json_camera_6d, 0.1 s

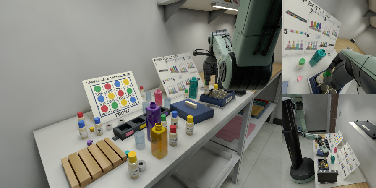R 383 -76 863, 9 94 33, 26 -34 90, 8, tips 20 37 149, 21 74 150, 8 54 76, -13 51 68. Base. Camera 378, -7 -94 -33
{"arm": {"position": [0.383, -0.076, 0.863], "rotation": [-0.960, -0.004, 0.280, 0.264, -0.341, 0.902], "gripper": 0.008, "thumb": [0.020, 0.037, 0.149], "index": [0.021, 0.074, 0.150], "middle": [0.008, 0.054, 0.076], "ring": [-0.013, 0.051, 0.068]}, "base": [0.000, 0.000, 0.000]}

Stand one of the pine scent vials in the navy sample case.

{"arm": {"position": [0.385, -0.050, 0.872], "rotation": [-0.960, -0.005, 0.280, 0.265, -0.343, 0.901], "gripper": 0.000, "thumb": [0.021, 0.050, 0.145], "index": [0.023, 0.063, 0.147], "middle": [0.008, 0.053, 0.077], "ring": [-0.013, 0.051, 0.068]}, "base": [0.000, 0.000, 0.000]}
